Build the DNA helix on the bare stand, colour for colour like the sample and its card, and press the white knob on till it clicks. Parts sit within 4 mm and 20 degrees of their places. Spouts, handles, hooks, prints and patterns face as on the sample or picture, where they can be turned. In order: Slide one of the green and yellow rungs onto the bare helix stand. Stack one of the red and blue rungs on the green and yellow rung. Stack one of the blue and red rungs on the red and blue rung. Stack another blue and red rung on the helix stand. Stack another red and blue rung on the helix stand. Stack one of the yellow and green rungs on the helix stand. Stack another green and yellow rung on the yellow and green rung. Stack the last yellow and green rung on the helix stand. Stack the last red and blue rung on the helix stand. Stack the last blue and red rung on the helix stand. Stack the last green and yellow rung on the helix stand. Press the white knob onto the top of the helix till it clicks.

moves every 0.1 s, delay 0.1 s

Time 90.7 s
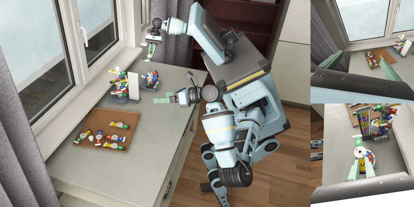C538 R496726684480580444405499533016e581689696 L506669481412533534545534583110e575707413

R500509500
R501517500
R500524500
R500527500
R500528500
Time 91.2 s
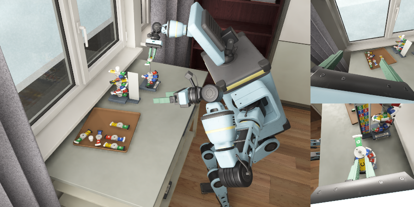C538 R495734684480580444405499533016e581690696 L506669481412533534545534583110e575707413

R500529500
R500529500
R500528500
R500527500
R500520500
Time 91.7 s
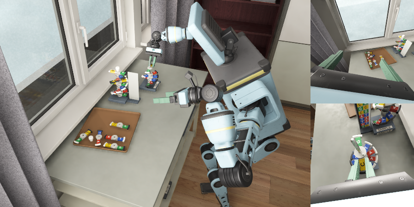C538 R495750684480580444405499533016e580692695 L506669481412533534545534583110e575707413

R500513500
R500508500
R500506500
hold
hold
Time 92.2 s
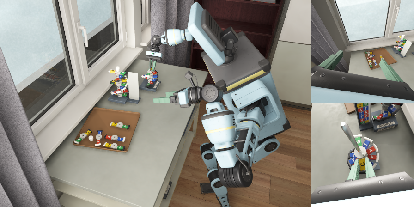C538 R495756684480580444405499533016e578692695 L506669481412533534545534583110e575707413

R500501500500500500516
hold
hold
hold
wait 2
R501493502
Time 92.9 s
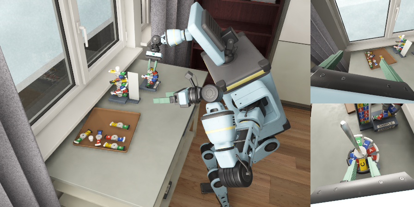C538 R495757684480580444405499533032e578692695 L506669481412533534545534583110e575707413

R503486504
R508477505501496500500
R514471502501492499500
R522473487501490499500
R530480470501488500500
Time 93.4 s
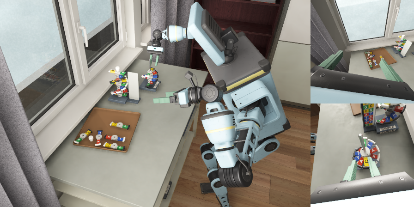C538 R500746685485581443403499525032e581692696 L506669481412533534545534583110e575707413

R530487459500488500500
R525492454500488500500
R518495450500488500500
R512497448500487499500
R506499447501487499500
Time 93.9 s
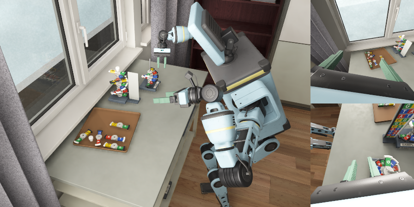C538 R514740661497582443400499503032e593693697 L506669481412533534545534583110e575707413

R501500448501488500500
R498501454500490500500
R496500461500492500500
R497500472500494500500
R498501482499496500500
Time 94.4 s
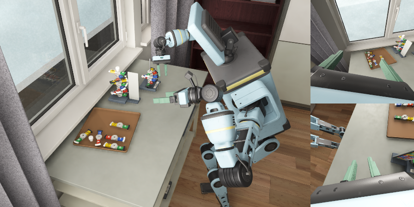C538 R515740636509583445401499483032e582691696 L506669481412533534545534583110e575707413

R499501491
hold
R500500500500500500500
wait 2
B502503502
B505507504
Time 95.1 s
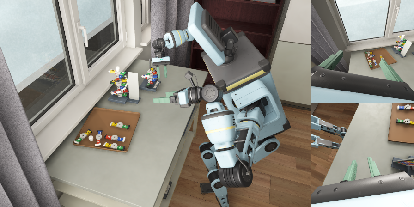C538 R514740633510583445402499480032e579691695 L506669481412533534545534583110e575707413

B508512507
B510516511
B513521514
B516525516
B518528518
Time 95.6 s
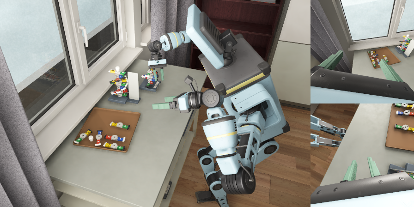C538 R508740622512583445403499477032e570691686 L504669470411533531542534584110e576707404

B520531520
B522533522
B523535523
B523536524
B523537524
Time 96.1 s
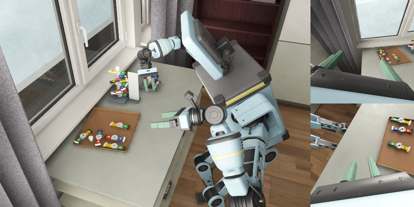C538 R493740594517583446405499470032e550691663 L502669442409533524535534587110e578707383

B523537524
B523536524
B523535523
B521533521
B519530519
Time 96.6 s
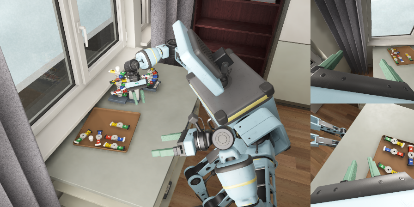C538 R479740560521583448408499461032e530691635 L502669410407533515527534590110e584707358

B518527518
B516524516
B513520513
B510515510
B507511507
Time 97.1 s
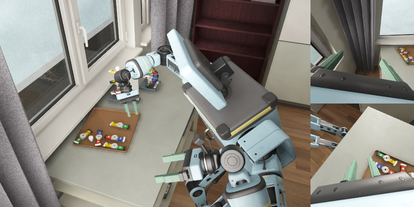C538 R471740535525583450411499455032e517691613 L504669387406533509521534592110e589707341

B504506504
hold
hold
hold
hold
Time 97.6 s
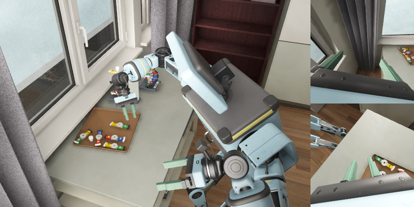C538 R470740531525583450411499454032e514691609 L504669383406533508520534592110e590707337

hold
R497503499500498500493
R493507499500495500500
R488512497501492500500
R483516496501489501500
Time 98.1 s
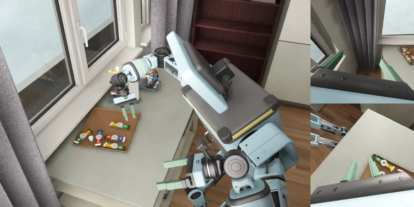C538 R468742530528583451414499449032e510691606 L504669382406533508520534592110e590707337

R478520495501486501500
R475523494502484501500
R474525494502483502500
R474525494501483502500
R474525495501483501500
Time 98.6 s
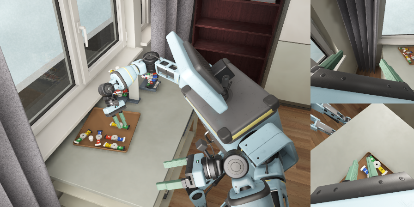C538 R456753527538584462430499429025e496692595 L504669382406533508520534592110e590707337

R474524495501483501500
R476524495501483502500e476507465
R479524496501483502500e479506465
R481524497501485502500e483510467
R485524498501488502500
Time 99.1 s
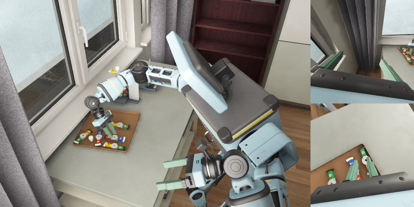C538 R443766524546586476456499410025e481697575 L504669382406533508520534592110e590707337

R489519498501491502500
R494513499501494501500
hold
hold
R499500501
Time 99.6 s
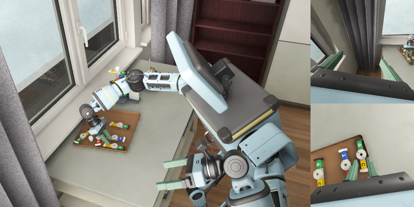C538 R438775523548587485470499405025e477702564 L504669382406533508520534592110e590707337

hold
hold
hold
R499506502
R498512503
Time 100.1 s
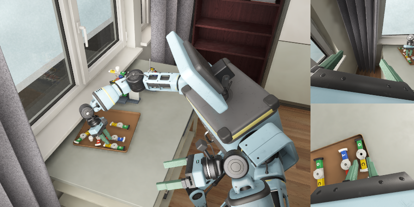C538 R438775523547587485470499405025e477702564 L504669382406533508520534592110e590707337

R498516502
R499516501
R500513500
R500508500
R500505500
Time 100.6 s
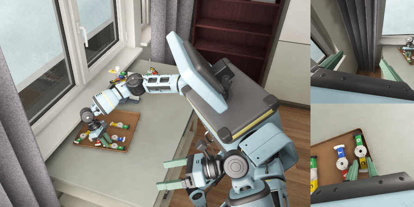C538 R437783524547587485470499405025e477706561 L504669382406533508520534592110e590707337

hold
hold
R500500500500501500474
hold
R500500500
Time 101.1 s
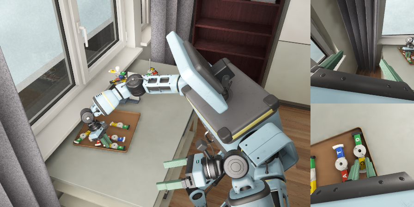C538 R437784524547587484469499405017e477707561 L504669382406533508520534592110e590707337

hold
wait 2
R500493500
R500485500
R501479501500504500500
R501476503499508500500
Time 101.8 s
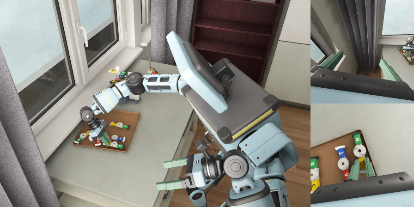C538 R437780524547587484468500405017e477705562 L504669382406533508520534592110e590707337

R502476505499513500500
R503477507500517500500
R504479510500518500500
R505481512500519500500
R505483514499519499500e517489528
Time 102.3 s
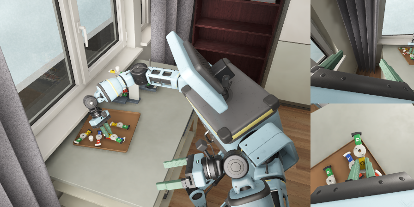C538 R439767528540587471443499418017e482699576 L504669382406533508520534592110e590707337

R505485516499518499500e519490527
R506486519500518500500e522492528
R507487520500519500500e524493528
R507488520500519500500
R507488521500518500500
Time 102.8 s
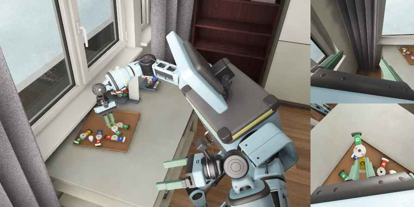C538 R442759538527587458417499444017e493694592 L504669382406533508520534592110e590707337

R506488521500518500500
R506488521500518499500
R507488521499518500500
R507488521500519500500
R506488522500519500500
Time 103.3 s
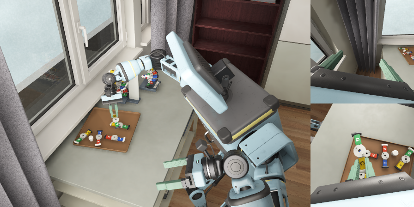C538 R445753550511586451403499476017e508692605 L504669382406533508520534592110e590707337

R506488522500518500500
R506488522500518500500
R507488522500518500500
R507488522500518500500
R506488522500519500500
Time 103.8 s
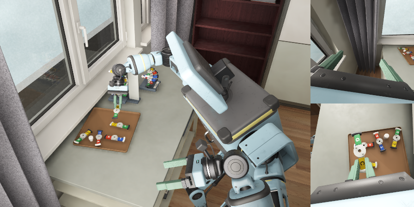C538 R448746562493586450401499512017e523692613 L504669382406533508520534592110e590707337

R506488522500519500500
R507488523500518500500e526503507
R507488523499518500500e526505506
R506488523499518500500
R506488523500518500500
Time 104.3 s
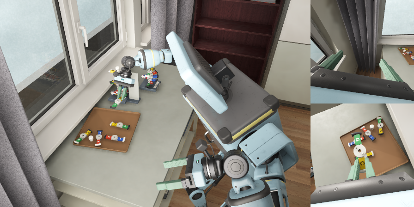C538 R452739575476586455411499546017e539693617 L504669382406533508520534592110e590707337

R507489523501519499500
R507488523500519500500
R507488524500518500500
R507488524500518500500e518502500
R507488524500518500500
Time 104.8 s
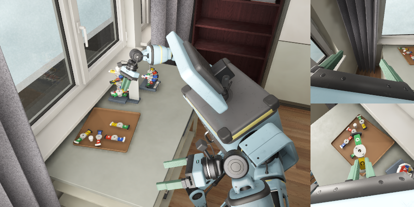C538 R455733588462586466433500574017e551692619 L504669382406533508520534592110e590707337

R508488523500518500500
R508488524500519500500
R508490524500519500500
R508490524500518500500e513500499
R508491524500518500500
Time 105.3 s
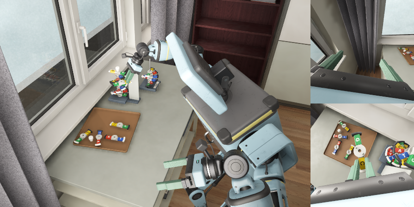C538 R459726602453586481463500593017e560691619 L504669382406533508520534592110e589708337

R509492524500519500500
R510493524500519500500
R510493525500518500500
R510494525501518500500e510497498
R510495525500519500500e509498498
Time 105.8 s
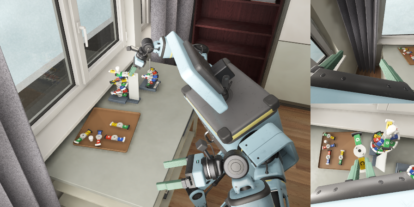C538 R464722616449586499498500600017e567690618 L504669382406533508520534592110e590707337

R511495524500519500500e508497498
R512496525500518500500e508497498
R512497525500518500500e505498499
R512498524500519500500
R512499524500519500500
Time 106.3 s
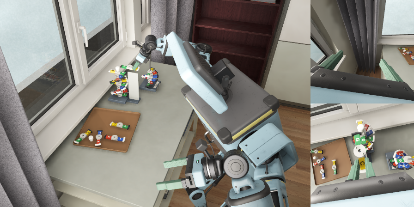C538 R470720629452586516534501594017e572688617 L504669382406533508520534592110e590707337

R513500524500518499500
R514500525500518499500
R514501525501519500500
R514502524501519500500e503498499
R514503524500518500500e500502500
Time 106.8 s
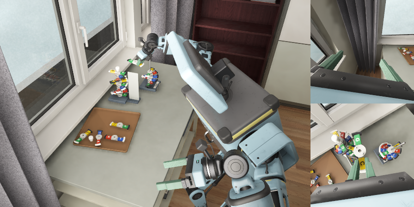C538 R477720643461586532565501576017e574685617 L504669382406533508520534592110e590707337

R514504524500518500500
R515504524500519500500
R516504523500519500500
R515504523500518500500
R513504521500516500500
